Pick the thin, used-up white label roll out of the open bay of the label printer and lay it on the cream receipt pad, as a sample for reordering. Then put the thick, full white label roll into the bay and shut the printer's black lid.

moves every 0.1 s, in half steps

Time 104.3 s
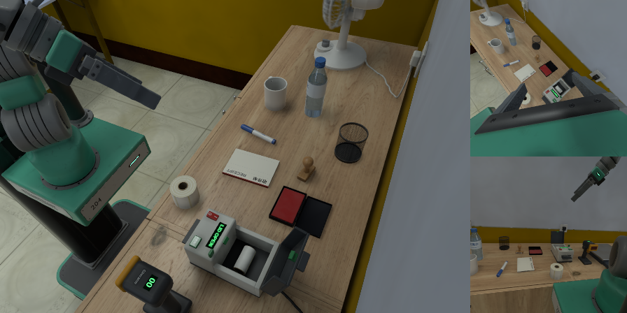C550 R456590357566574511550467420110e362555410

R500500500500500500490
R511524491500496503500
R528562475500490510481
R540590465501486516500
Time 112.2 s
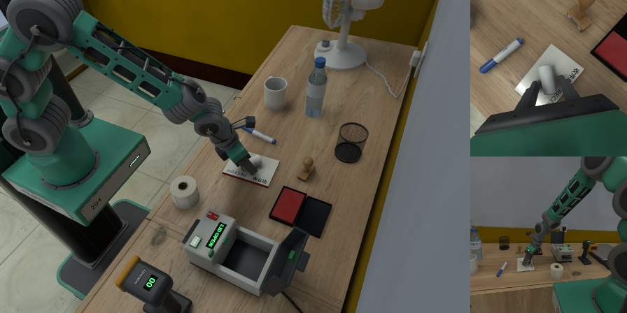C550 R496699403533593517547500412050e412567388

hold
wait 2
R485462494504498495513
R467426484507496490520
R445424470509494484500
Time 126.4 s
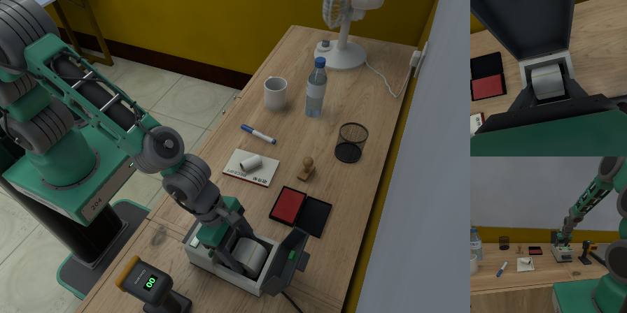C550 R493689326537591481455500411069e405566372

hold
R501454498
R505408496500500500495
R520388490498500499500
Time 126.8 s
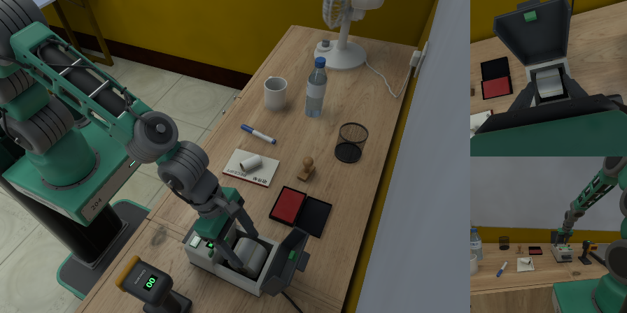C550 R494677326538591481455500411069e401563374

R537398482498500499491
R554408472498500496500
R562418468497500493490
R574440462497500493500
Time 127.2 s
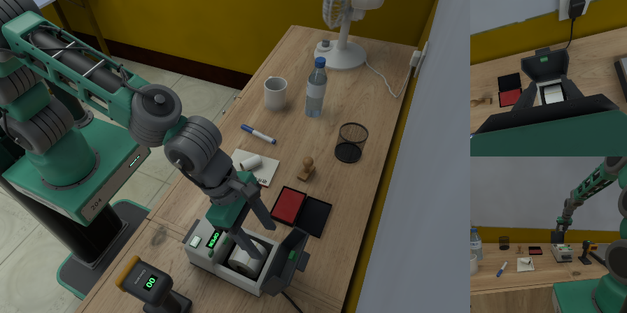C550 R506658320541589479455500411059e400562374

R586462456496500495500
R589488455496500495500
R585506457497500493500
R562534468
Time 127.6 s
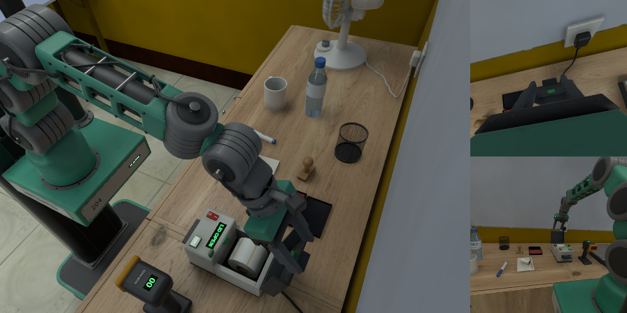C550 R523656311543587478455500411059e413569368

R541552478498500496500
R520540490
R507516497
hold
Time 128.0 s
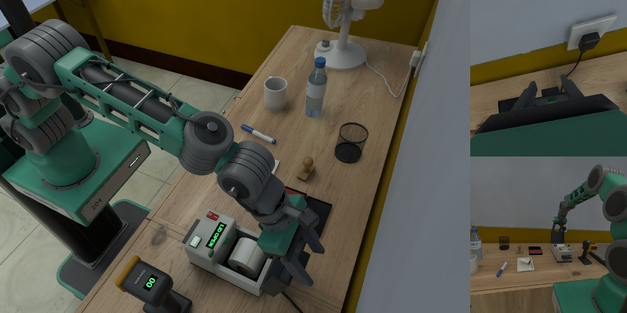C550 R527663309544587477455500411059e418574365

hold
R477498511
R452492522502500501500
R435484532
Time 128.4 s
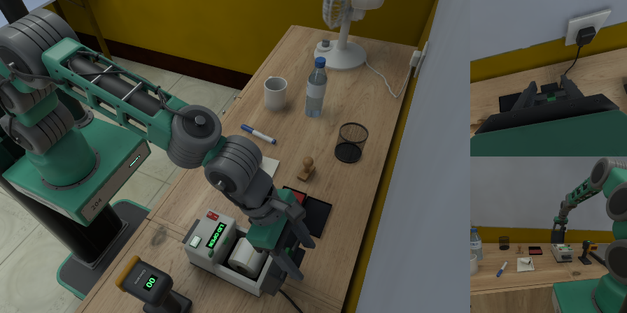C550 R521661312545586477455500411059e414571367

R426490538504502505500
R419502540503500507500
R421512542503500507500
R429520537504500505500
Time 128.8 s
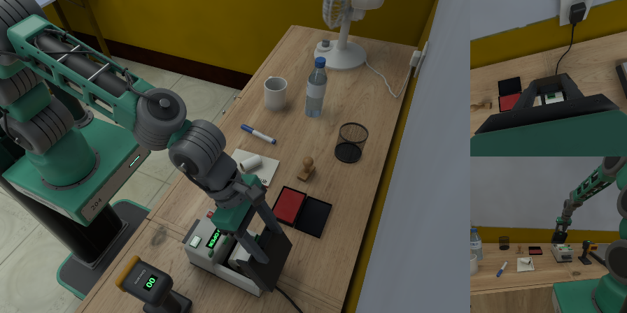C550 R505661320542588478454500411059e402563373

R438526532503500507500
R444532526503500507500
R450540525
R459544520502500504500
